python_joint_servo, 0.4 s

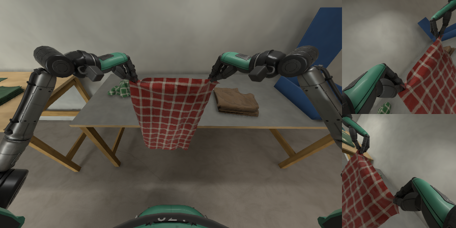R joints 35 51 -14 122 64 -59 6, 517 -163 362, 41 29 -87, 71 50 50, 0, tips 20 44 125, 22 54 127, 5 43 123, -12 47 122, -28 49 109. L joints 35 43 -13 123 57 -65 7, 519 145 360, 41 -28 -87, -72 49 -50, 0, tips 13 -45 124, 21 -49 125, 4 -49 126, -12 -47 122, -28 -49 110. Torso joints 319. Base. Head 0 42. Camera 107 0 577, 70 0 -71, 0 -100 0
right.servo_j([0.614, 0.894, -0.245, 2.127, 1.122, -1.027, 0.105])
right.gripper.move(0.000)
right.move_thumb(0.020, 0.044, 0.125)
right.move_index(0.022, 0.054, 0.127)
right.move_middle(0.005, 0.043, 0.123)
right.move_ring(-0.012, 0.047, 0.122)
right.move_little(-0.028, 0.049, 0.109)
left.servo_j([0.614, 0.750, -0.228, 2.139, 0.999, -1.132, 0.120])
left.gripper.move(0.000)
left.move_thumb(0.013, -0.045, 0.124)
left.move_index(0.021, -0.049, 0.125)
left.move_middle(0.004, -0.049, 0.126)
left.move_ring(-0.012, -0.047, 0.122)
left.move_little(-0.028, -0.049, 0.110)
torso.move(0.319)
base.move(0.000, 0.000, 0.000)
head.move(0.001, 0.733)

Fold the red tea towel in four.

right.move_thumb(0.020, 0.081, 0.102)
right.move_index(0.018, 0.026, 0.113)
right.move_middle(0.005, 0.037, 0.119)
right.move_little(-0.028, 0.050, 0.109)
left.move_thumb(0.020, -0.082, 0.102)
left.move_index(0.018, -0.028, 0.114)
left.move_middle(0.005, -0.035, 0.118)
left.move_little(-0.028, -0.049, 0.109)
head.move(-0.001, 0.733)
